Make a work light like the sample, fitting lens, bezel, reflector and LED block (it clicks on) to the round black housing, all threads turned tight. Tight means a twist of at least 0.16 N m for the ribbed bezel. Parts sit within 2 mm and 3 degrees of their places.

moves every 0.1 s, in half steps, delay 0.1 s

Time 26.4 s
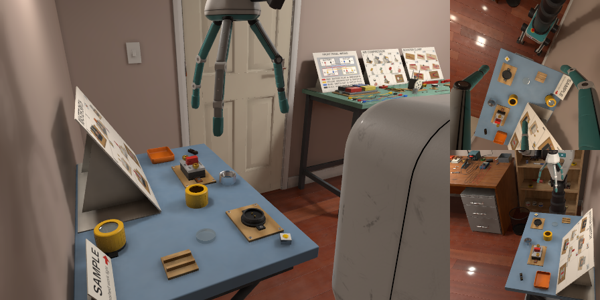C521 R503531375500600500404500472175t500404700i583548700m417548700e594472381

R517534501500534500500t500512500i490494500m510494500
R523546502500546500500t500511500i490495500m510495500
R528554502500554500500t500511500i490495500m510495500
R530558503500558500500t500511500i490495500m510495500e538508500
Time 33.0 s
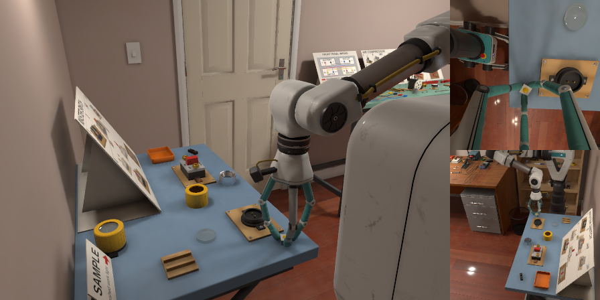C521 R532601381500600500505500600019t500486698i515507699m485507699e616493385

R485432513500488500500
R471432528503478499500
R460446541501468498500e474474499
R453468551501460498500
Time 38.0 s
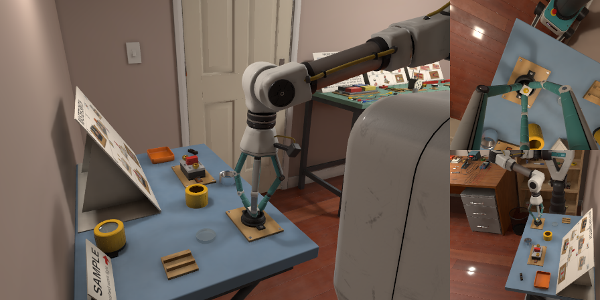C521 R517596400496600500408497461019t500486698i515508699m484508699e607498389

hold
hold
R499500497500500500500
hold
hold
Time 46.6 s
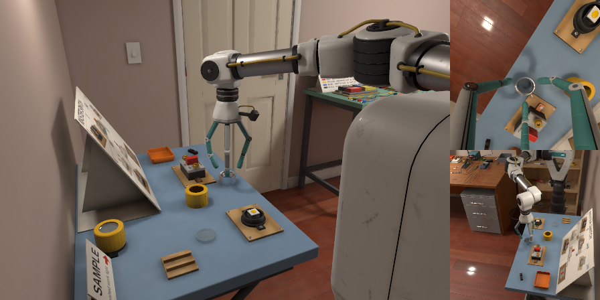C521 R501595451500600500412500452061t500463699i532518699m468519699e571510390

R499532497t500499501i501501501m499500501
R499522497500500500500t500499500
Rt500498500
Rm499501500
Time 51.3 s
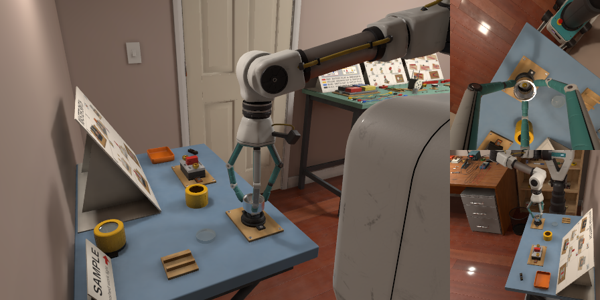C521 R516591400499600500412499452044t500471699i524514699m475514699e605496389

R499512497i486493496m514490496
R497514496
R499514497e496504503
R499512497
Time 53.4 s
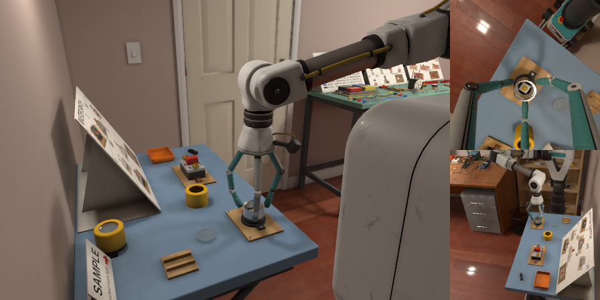C521 R516594400498600500412499452059t500464699i531518700m469518700e605497389

R492444494500494500500
R480440490501484498500
R467454482501472498500
R456474477501462498500
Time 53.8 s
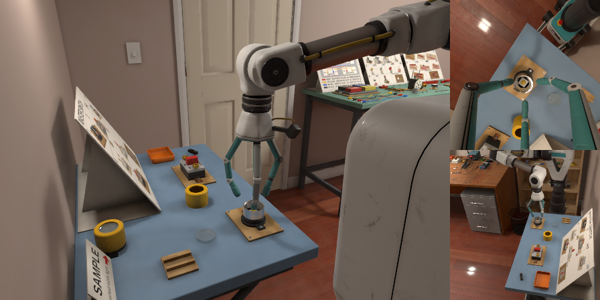C521 R514586399499600500416499445059t500464699i531518700m469518700e603493388

R450488474500458500500e456496503
R450494474500458500500
R450496474500458500500
R451498472500458500500
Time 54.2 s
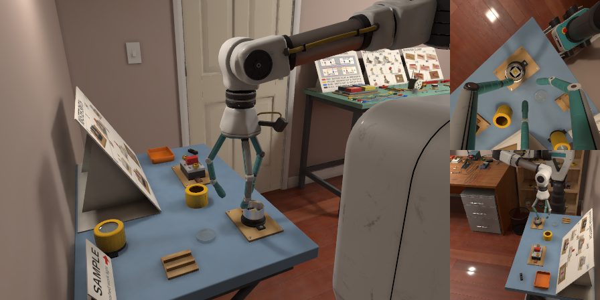C521 R505584395499600500433499426059t500464699i531518700m469518700e595493389

R451500472500456500500
R451498472500456500500
R450498474501456498500
R450504474501458498500e452508499
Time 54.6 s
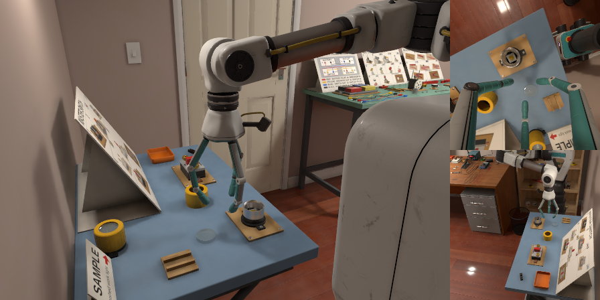C521 R497584390500600500456499410059t500464699i531518700m469518700e587495389

R450516474500458500500e453512500
R458530477500466500500
R472542484502476501500
R485544489502488501500
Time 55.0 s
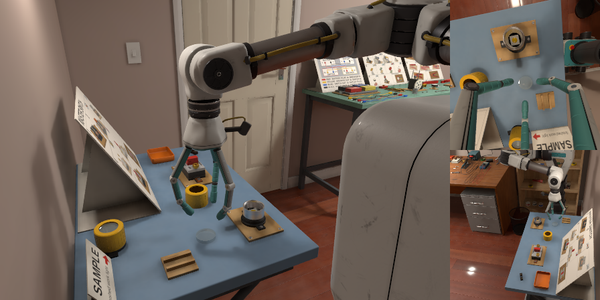C521 R489589386500600500476500403059t500464699i531518700m469518700e579497389

R495536496
R499522497
hold
hold
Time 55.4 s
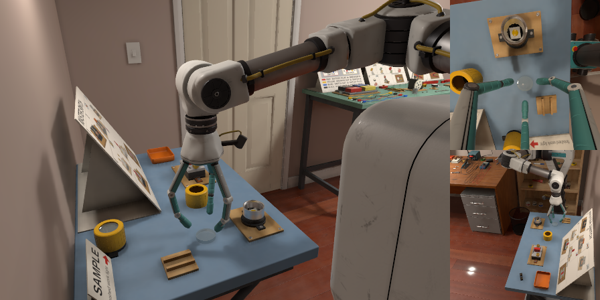C521 R489594386500600500478500402059t500464699i531518700m469518700e578500390

hold
R499506497t500502501i498499500m502499500
R499518497t500503500i495497499m505497499
R499532497t500501500i498499500m502499500
R499540497
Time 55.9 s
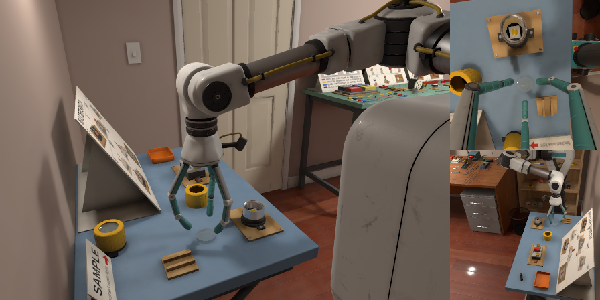C521 R489596386500600500478500402053t500466699i528516699m472516699e578502390

R499534497t500499500
R499524497
R499512497i501500500m499500500
hold
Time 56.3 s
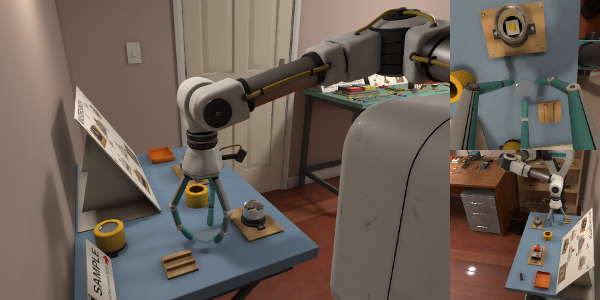C521 R489602386500600500478500402054t500466699i529517699m471517700e577505391

R499500497
Rt500502500i497499500m503499500
Rt500504500i496498500m504498500
Rt500504500i496498500m504498500
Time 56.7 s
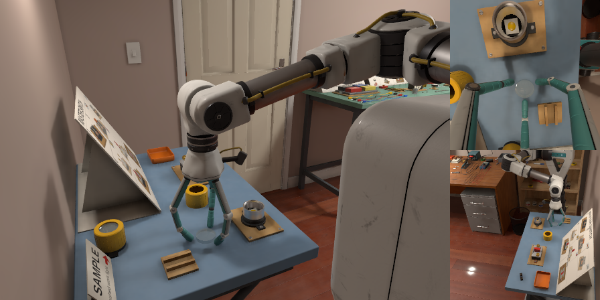C521 R489602386500600500478500402051t500468699i527516699m473516700e578506391

Rt500504500i496497500m504497500
Rt500504500i496497500m504497500
Rt500504500i496498500m504497500
Rt500504500i496498500m505498500
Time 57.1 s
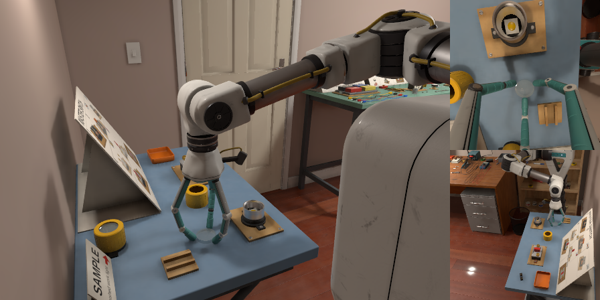C521 R489602386500600500478500402041t500472700i523513700m477513700e578506391

Rt500503500i496498499m505498499
Rt500506498i490494497m510495497
Rt500507497i489493496m511493496
Rt500507498
Ri490495497m510494497
hold
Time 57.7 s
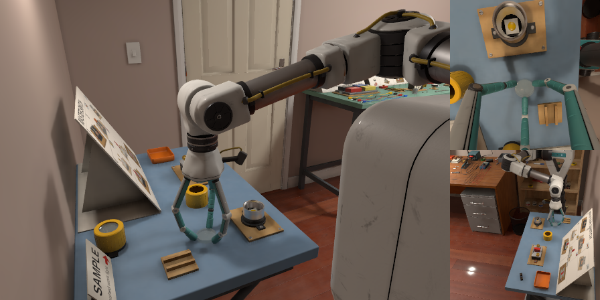C521 R489602386500600500478500402039t500472699i522512699m478512699e578506391

hold
R499486497
R499470497e504480497
R503442499500498500500e509466495
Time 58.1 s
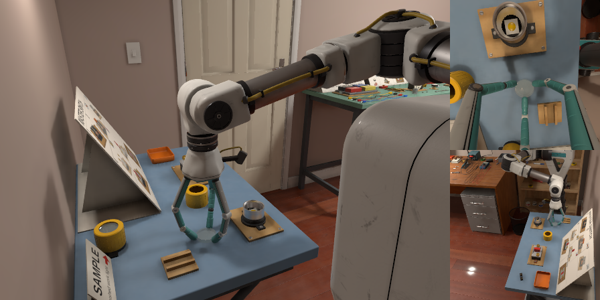C521 R489601386500600500478500402039t500473699i522512699m478512699e578504391

R508420502500496500500e520456494
R525410512500492500500e536456495
R549416523498486499500e557464496
R578438537498478499500e582478499
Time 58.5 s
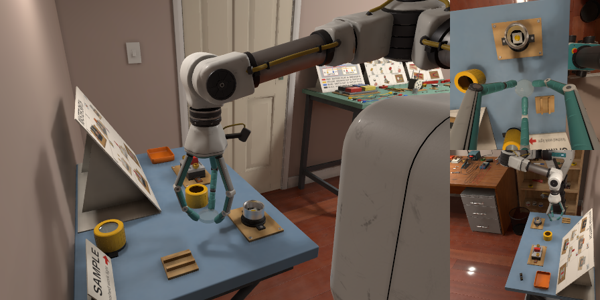C521 R493587388499600500482500402039t500473699i522512699m478512699e584496390

R597462547498472499500e603490498
R605484550500472500500
R595498548500474500500
R569516535498480499500
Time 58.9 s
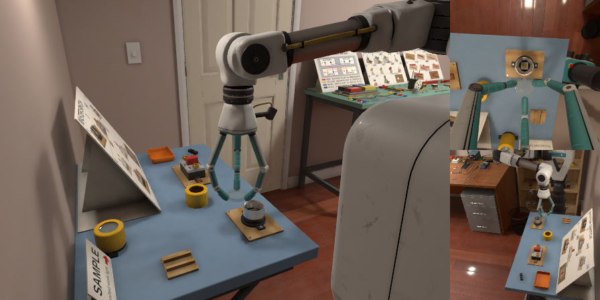C521 R510582397499600499499499400039t500473699i522512699m478512699e602496389

R541530520498486499500
R519534507
R504526500
R499514497
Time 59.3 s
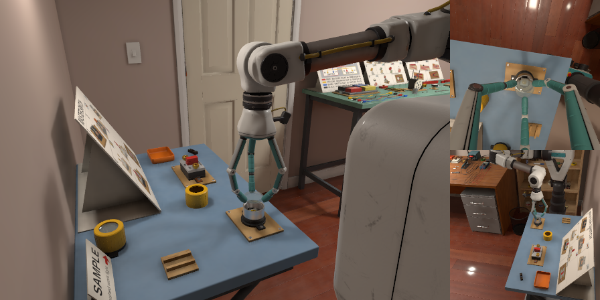C521 R516587400499600498505498400039t500473699i522512699m478512699e606499389

Ri491494497m509494497
hold
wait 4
R499502497502500501500
R501506498504500500500
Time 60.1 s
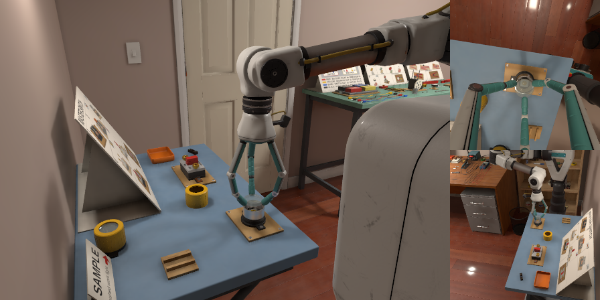C521 R516589400499600498505498400039t500472699i522512699m478512699e606500390

R502510496
R501508498
R499508497
R499508497
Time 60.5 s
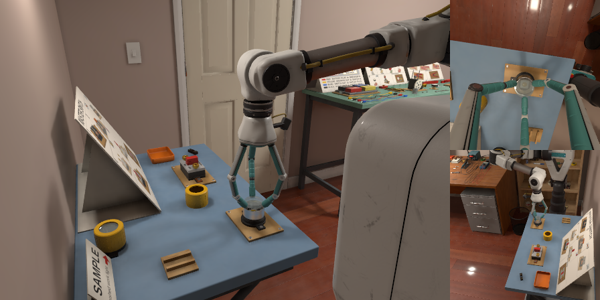C521 R516590400499600500505500400039t500472699i522512699m478512699e607501390

R499506497e504502500
Re503496499
hold
hold
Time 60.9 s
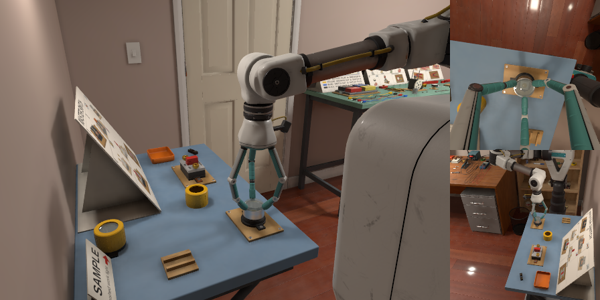C521 R516592400499600500505500400039t500472699i522512699m478512699e606501390

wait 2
Rt500506499i493496498m507496498
Rt500502500i498498500m502499500
Rt500499500i501500500m499500500
Rt500499500i501501500m499501500
Rt500498500i501501500m498501500
Rt500498500i502501500m498501500
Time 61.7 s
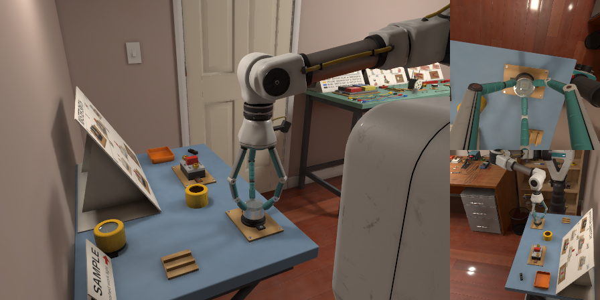C521 R516592400499600500505500400043t500471699i524513699m476513699e606501390

Rt500497500i503501500m497501500
Rt500498500i504502500m497502500
Ri503502500m497502500
hold
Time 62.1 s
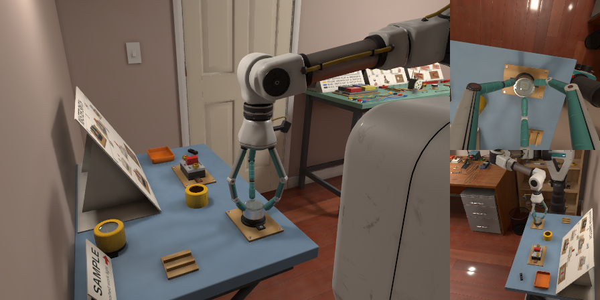C521 R516592400499600500505500400050t500468699i527514699m473515699e606501390

R497496496t500498500i502502500m497502500
R497488496t500492500i507505500m493505500
R496474498t500488500i510507500m490507500
R492454503500498500500m492505500
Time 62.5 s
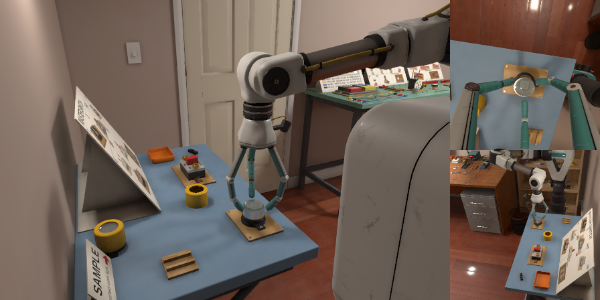C521 R516590400499600500505500400066t500460699i534519699m466520700e606500390

R480442510500494500500
R455448525500488500500
R432466541500484500500
R411484553501478498500e410504508
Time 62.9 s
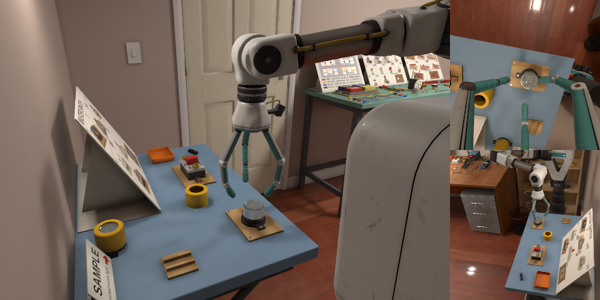C521 R510582404499600500511500401075t500456699i538522699m462522699e600497390

R400494561501476498500e394508505
R395496563503474499500
R397500562502474501500
R407504555502476501500
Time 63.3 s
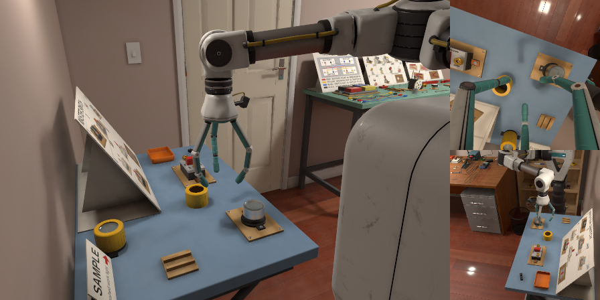C521 R492581415500600499526499403075t500456699i538522699m462522699e580500390

R421510549502480501500
R445522531503486499500
R467534518502492501500
R487534505502496501500e483522499
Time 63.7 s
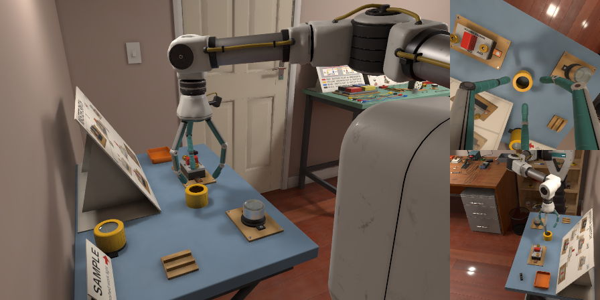C521 R481585422500600499536499407075t500456699i538522699m462522699e566505388

R497526501e496512500
hold
R499506497
hold
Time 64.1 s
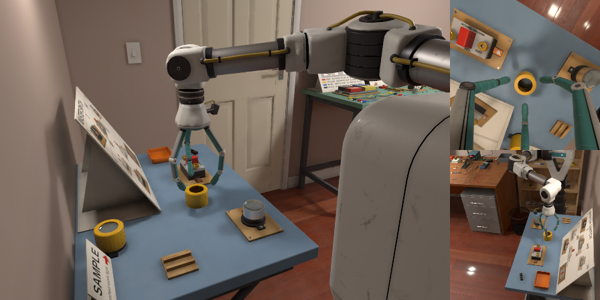C521 R480589423500600500536500407075t500456699i538522699m462522699e566506388

hold
hold
R500506496t500502500i498499500m502499500
R500516496t500504500i495497500m505497500
R501532498t500502500i498499500m502499500
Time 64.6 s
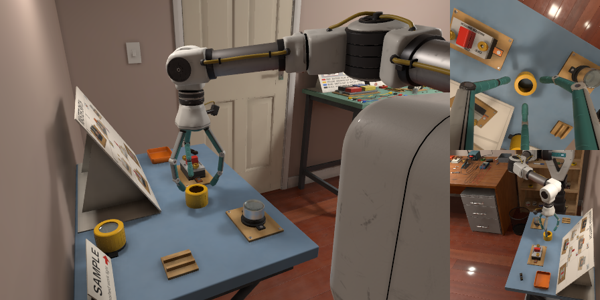C521 R480590423500600500536500407072t500457699i536521699m464521700e566507389

R500540500t500504500i496497500m504498500
R501536498t500499500i501501500m498501500
R499526497t500499500
R499512497i502501500m498501500
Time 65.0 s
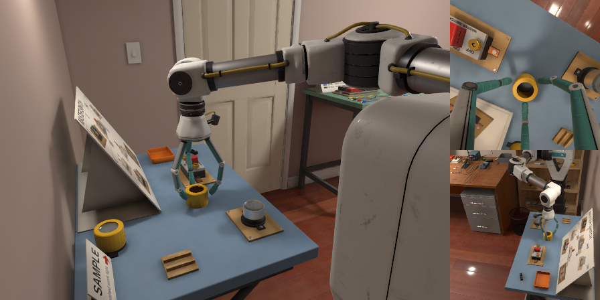C521 R481596423500600500536500407068t500459699i534520699m465520700e566510389

hold
hold
Rt500503500i498498500m502499500
Rt500505500i496497500m504498500
hold
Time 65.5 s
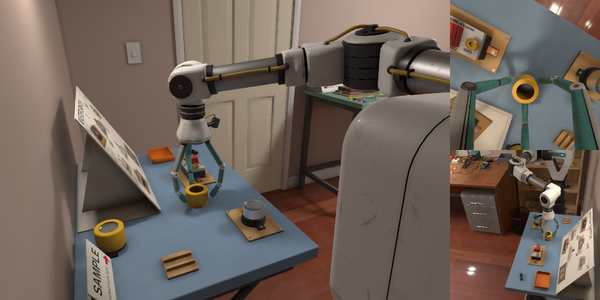C521 R481597423500600500536500407068t500459699i535520699m465520700e566511389

Rt500505500i496498500m504498500
Rt500505500i495498500m504497500
Rt500505500m504497500
Rt500505500i496498500m504497500
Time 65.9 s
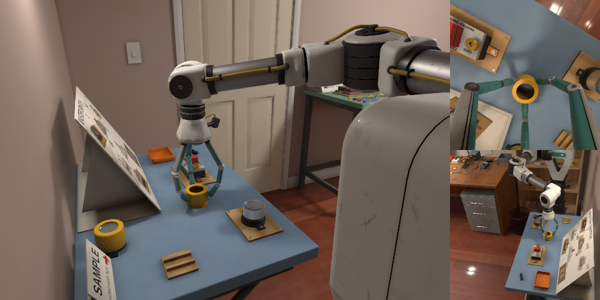C521 R481597423500600500536500407057t500466699i530517700m469518700e566511389

Rt500502499i496498499m504498499
Rt500506499i491494498m510495498
Rt500510497i485491496m515492496
Rt500511497
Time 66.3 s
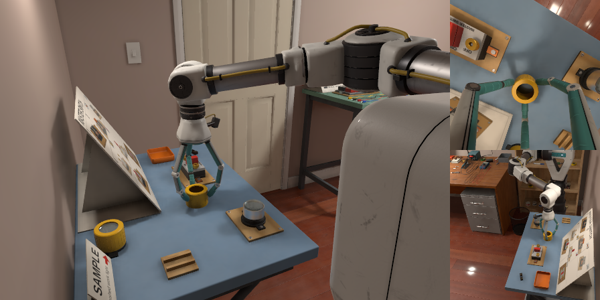C521 R481597423500600500536500407054t500467699i529517699m471517699e566511389

Rt500511498
hold
hold
R499486497t500510498
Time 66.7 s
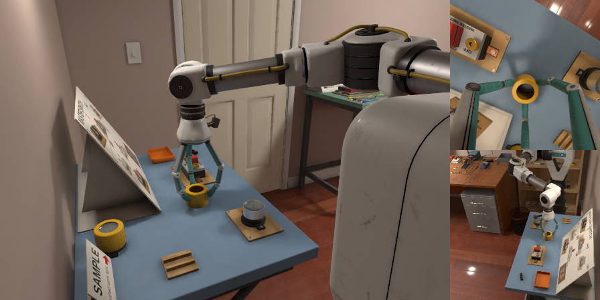C521 R481597423500600500536500407053t500468699i529517699m471517699e566511389

R500470496
R503442493502498501500e507466499
R512420488502496501500
R527408480500492500500
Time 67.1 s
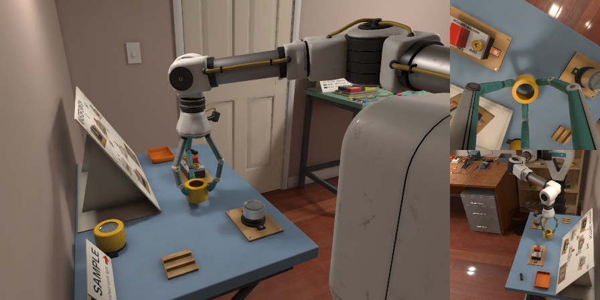C521 R481589422499600501537501407053t500468699i529517699m471517699e568506389

R546410469498488499500
R569428453498480499500e582456506
R591448439498474499500e606464506
R604470430500470500500e618474503
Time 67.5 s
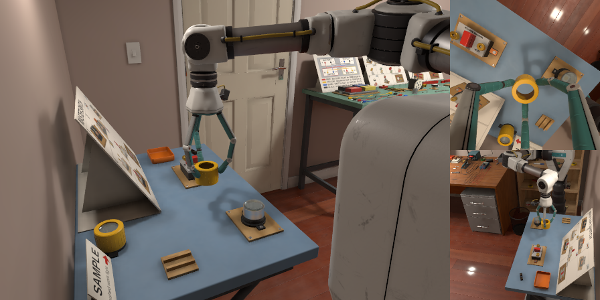C521 R492576415499600500547501412053t500468699i529517699m471517699e582498390

R608486427498470499500e617488501
R602500431498472499500e611498495
R589506439498474499500e596504493
R565522453498482499500
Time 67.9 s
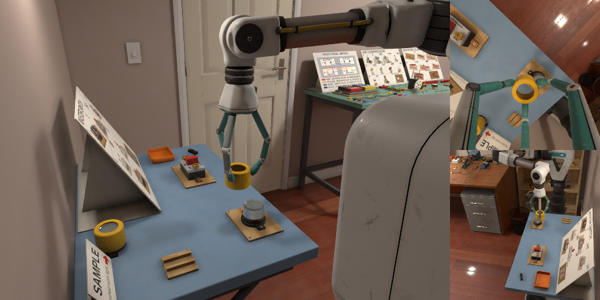C521 R511575404499600501562501421053t500468699i529517699m471517699e602496389

R538536472499488497500
R516538485
R503530495
R499514497498500499500
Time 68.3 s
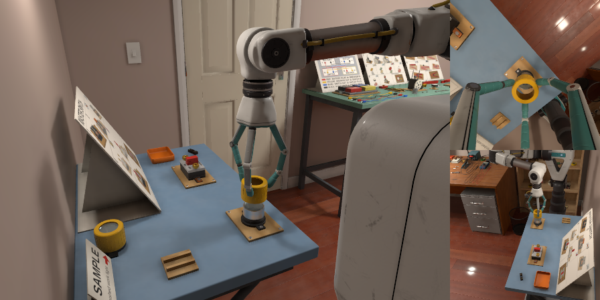C521 R516581400500600500566500425053t500468699i529517699m471517699e607499389

R499506497
hold
hold
hold
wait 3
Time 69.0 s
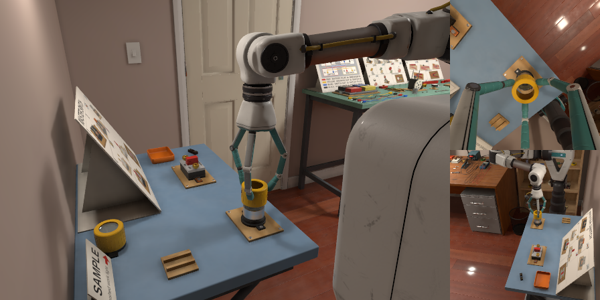C521 R516582400500600499566500425053t500468699i529517699m471517699e607500389

R498506499
R498512499
R498518499
R498520499
R499522497
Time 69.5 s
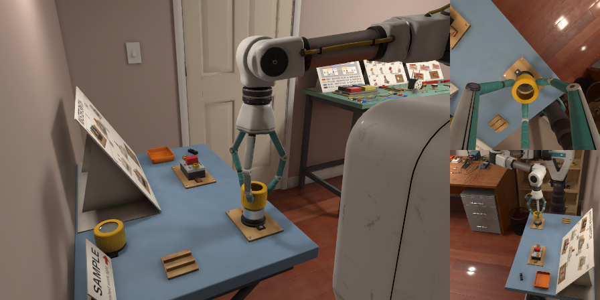C521 R516585401500600499566500425053t500468699i529517699m471517699e607502390

R499526497
R499526497
R499526497e499510502
R499524497
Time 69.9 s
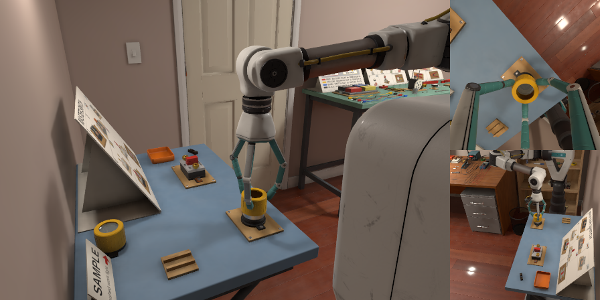C521 R516590401500600499566500425053t500468699i529517699m471517699e606504390

R499520497
R499512497
hold
hold
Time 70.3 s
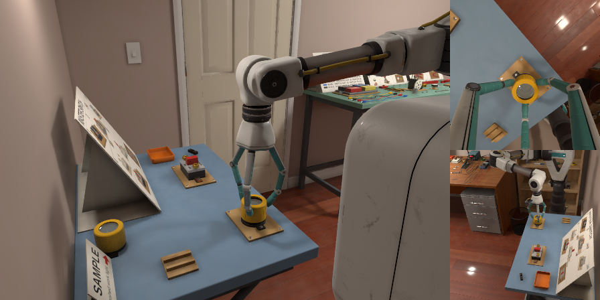C521 R516593401500600499566500425053t500468699i529517699m471517699e606505391

R499500497501546498500
R499500497500592500500e503496499
R501500498500626500500
R501500498500636500500
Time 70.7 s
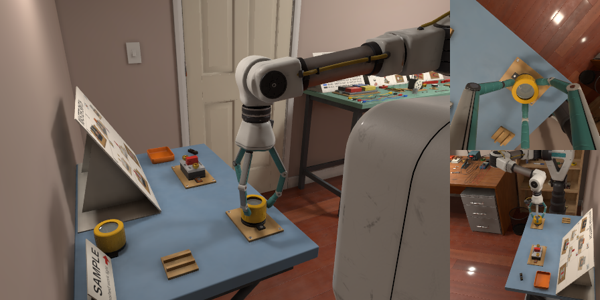C521 R516593400500600500538500407053t500468699i529516699m471517699e606504390

R501500498500636500500e501492498
R501500498500636500500
R501500498500636500500e501490498
R499500497500636500500
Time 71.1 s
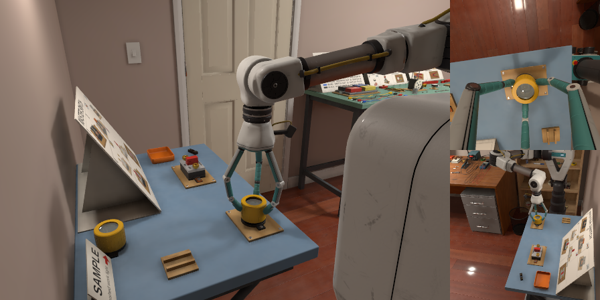C521 R516593400499600500457500410053t500468699i529517699m471517699e606503390

R499500497500636500500t500509498m513491496e501490498
R499500497500636500500
R500500496500636500500e499486497
R499500497500636500500
